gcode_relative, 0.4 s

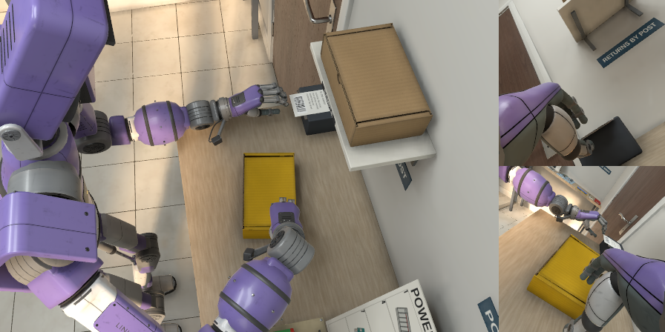R 450 -110 118, 2 6 -100, 18 98 6, 75, tips 15 2 125, 21 92 126, 4 92 126, -13 92 122. L 534 259 82, 88 1 -47, -47 0 -88, 28, tips 15 -26 124, 21 -68 125, 4 -68 125, -13 -68 121. Base. Camera 323 -522 1214, 7 47 -88, 98 -18 -2

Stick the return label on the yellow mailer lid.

T1 G91 G1 X0.0 Y0.0 Z0.0 A0.0 B0.0 C0.0 S74.2
T2 G91 G1 X29.6 Y1.0 Z-1.9 A0.0 B0.0 C0.0 S15.1
T2 M100 (thumb) 1.0 -11.6 -2.4
T2 M100 (index) 0.0 5.4 -1.5
T2 M100 (middle) 0.0 3.8 -1.6
T2 M100 (ring) 0.0 3.4 0.0
